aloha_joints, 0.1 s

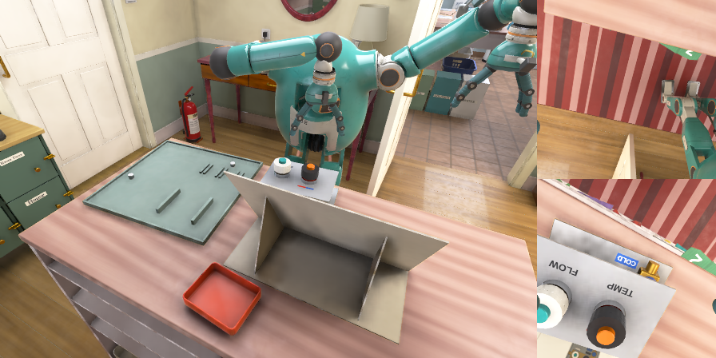R joints 113 33 -62 99 102 -102 -18, 394 36 1051, 0 0 -100, -35 94 0, 126, tips 0 -75 146, 12 74 147, -12 74 147. L joints 15 131 13 87 -50 99 -79, 387 448 1180, 0 0 -100, 0 -100 0, 126, tips 0 75 145, 12 -74 147, -12 -74 147. Torso joints 446. Base. Camera 1198 101 1460, -77 -21 -60, -27 96 1
[0.259, 2.282, 0.231, 1.526, -0.871, 1.723, -1.380, 1.00, 0.000, 0.075, 0.145, 0.012, -0.074, 0.147, -0.012, -0.074, 0.147, 1.974, 0.578, -1.080, 1.727, 1.773, -1.778, -0.317, 1.00, 0.000, -0.075, 0.146, 0.012, 0.074, 0.147, -0.012, 0.074, 0.147, 0.446, 0.000, 0.000, 0.000]

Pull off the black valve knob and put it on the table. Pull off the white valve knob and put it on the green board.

[0.251, 2.284, 0.232, 1.527, -0.869, 1.719, -1.381, 1.00, 0.000, 0.075, 0.145, 0.012, -0.074, 0.147, -0.012, -0.074, 0.147, 1.992, 0.649, -1.136, 1.721, 1.806, -1.728, -0.581, 1.00, 0.000, -0.075, 0.146, 0.012, 0.074, 0.147, -0.012, 0.074, 0.147, 0.447, 0.000, 0.000, 0.000]
